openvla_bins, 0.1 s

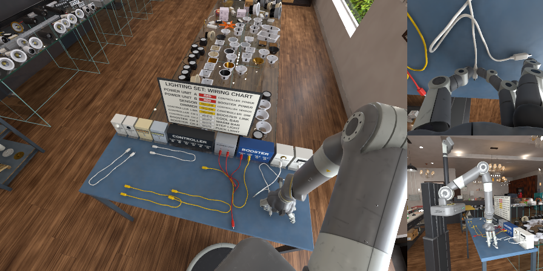R 331 359 893, -3 61 79, 97 20 -12, 5, tips 0 -15 175, 30 109 169, 0 13 177, -30 101 174. Base. Head 48 54. Camera 968, 0 -59 -81

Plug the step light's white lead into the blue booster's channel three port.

128 120 119 127 126 123 0 128 128 128 128 127 129 128 128 128 128 126 128 128 128 128 128 128
